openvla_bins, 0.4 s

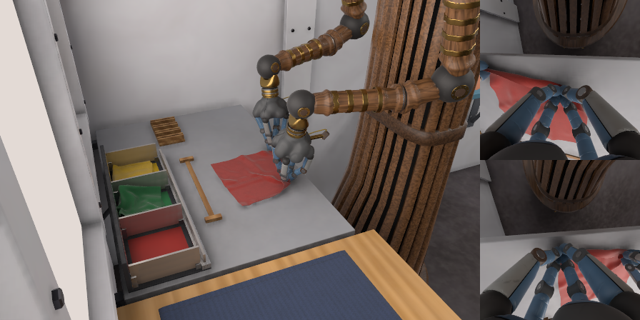R 122 -58 1508, 8 93 36, -42 36 -83, 0, tips 0 -6 179, 13 -1 184, 1 10 184, -10 2 184. L 156 48 1342, -6 72 69, 91 32 -26, 0, tips 0 11 180, 9 0 180, 0 -9 182, -11 -2 180. Base. Camera 794, -2 -84 -54

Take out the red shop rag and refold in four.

127 127 127 128 128 129 0 128 127 129 129 128 129 128 129 129 127 128 129 129 127 127 126 128 127 0 128 127 127 127 128 127 128 130 127 129 128 127 128 128 128
